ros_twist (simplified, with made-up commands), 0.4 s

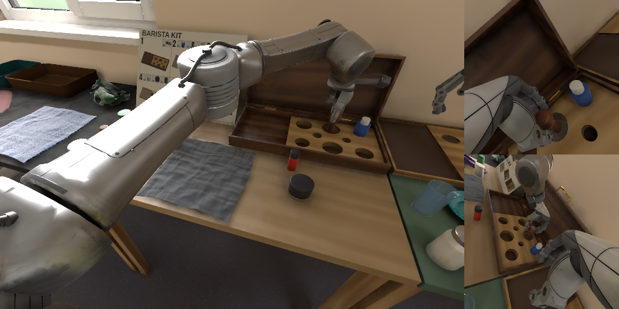R 659 -329 194, 0 0 -100, 73 68 0, 52, tips 13 16 134, 26 84 135, 7 85 136, -11 43 71. L 793 -120 78, -1 0 -100, -98 20 1, 35, tips 14 -24 134, 27 -76 136, 6 -75 135, -11 -46 60. Base. Head 17 41. Camera 137 22 431, 71 22 -66, 29 -96 0

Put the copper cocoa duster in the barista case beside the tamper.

right_twist: {linear: {x: 0.000, y: 0.000, z: 0.000}, angular: {x: 0.00, y: 0.00, z: 0.00}}
right_gripper: {position: 0.052}
right_thumb: {thumb_x: 0.000, thumb_y: 0.000, thumb_z: 0.000}
right_index: {index_x: 0.000, index_y: 0.000, index_z: 0.000}
right_middle: {middle_x: 0.000, middle_y: 0.000, middle_z: 0.000}
right_ring: {ring_x: 0.000, ring_y: 0.000, ring_z: 0.000}
left_twist: {linear: {x: 0.000, y: 0.000, z: 0.000}, angular: {x: 0.00, y: 0.00, z: 0.00}}
left_gripper: {position: 0.049}
left_thumb: {thumb_x: 0.000, thumb_y: 0.008, thumb_z: 0.000}
left_index: {index_x: -0.002, index_y: -0.016, index_z: 0.000}
left_middle: {middle_x: 0.000, middle_y: -0.013, middle_z: 0.000}
left_ring: {ring_x: 0.000, ring_y: 0.006, ring_z: 0.023}
cmd_vel: {linear: {x: 0.000, y: 0.000}, angular: {z: 0.000}}
head: {pan: 0.00, tilt: 0.00}
